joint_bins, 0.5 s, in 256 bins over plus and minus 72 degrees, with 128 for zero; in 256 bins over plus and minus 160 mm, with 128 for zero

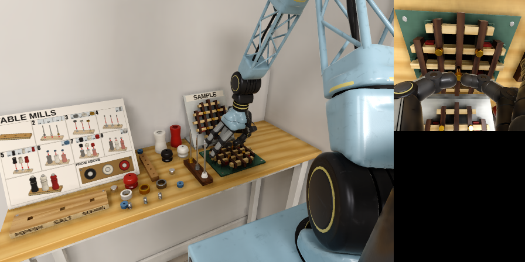R joints 30 33 18 119 -14 22 -96, 645 -134 65, 16 4 -99, -6 100 3, 5, tips 0 -16 158, 30 111 168, 0 12 160, -30 110 168. Torso joints 524. Base. Camera -73 313 547, 83 -34 -44, -38 -93 -1

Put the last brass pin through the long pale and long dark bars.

127 130 127 128 127 126 129 0 128 128 128 128 128 128 128 128 128 128 128 128 128 128 128 128
